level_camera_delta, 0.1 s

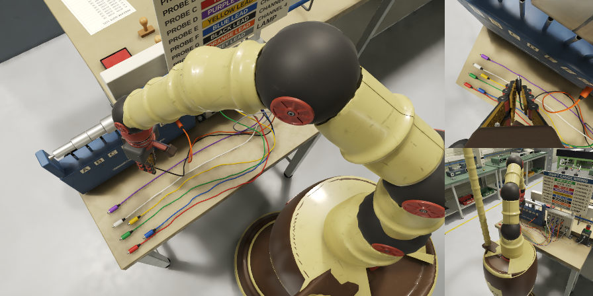R -197 842 312, -6 100 -4, 34 6 94, 12. Camera 986, 2 92 40, 100 -2 0

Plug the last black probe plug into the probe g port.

R523499518502518499488
